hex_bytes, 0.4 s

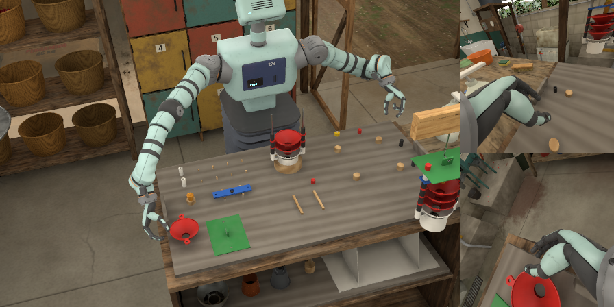R -322 1225 1152, 75 40 -53, -62 71 -34, 24, tips 13 21 105, 20 57 105, 5 57 105. L 548 1138 1641, -29 84 -46, -89 -6 45, 18, tips 12 -18 105, 13 -60 105, 5 -37 62. Base. Camera 1306, -5 62 79, 100 8 0

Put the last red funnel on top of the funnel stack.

800800800800800800B5580080080080080080080080080056B6A39EAA5988A558C73800800800800800800800800800800800800
